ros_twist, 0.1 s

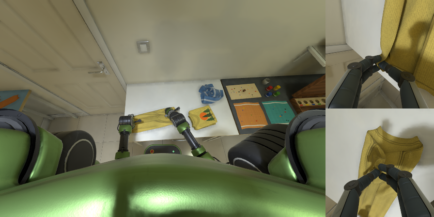R 421 -47 858, 27 6 -96, -78 -57 -26, 0, tips 0 -7 145, 12 5 147, -12 4 147. L 403 266 831, 67 16 -72, -71 -12 -69, 0, tips 0 6 145, 12 -5 147, -12 -5 147. Base. Head 0 66. Camera 90 0 1725, 41 0 -91, 0 -100 0

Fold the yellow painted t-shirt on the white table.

right_twist: {linear: {x: -0.044, y: -0.014, z: -0.061}, angular: {x: 0.00, y: 0.00, z: 0.00}}
right_gripper: {position: 0.000}
right_thumb: {thumb_x: 0.000, thumb_y: 0.000, thumb_z: 0.000}
right_index: {index_x: 0.000, index_y: 0.000, index_z: 0.000}
right_middle: {middle_x: 0.000, middle_y: 0.000, middle_z: 0.000}
left_twist: {linear: {x: -0.002, y: -0.003, z: -0.017}, angular: {x: 0.12, y: 0.01, z: -0.09}}
left_gripper: {position: 0.000}
left_thumb: {thumb_x: 0.000, thumb_y: 0.000, thumb_z: 0.000}
left_index: {index_x: 0.000, index_y: 0.000, index_z: 0.000}
left_middle: {middle_x: 0.000, middle_y: 0.000, middle_z: 0.000}
cmd_vel: {linear: {x: 0.000, y: 0.000}, angular: {z: 0.00}}
head: {pan: 0.00, tilt: 0.00}
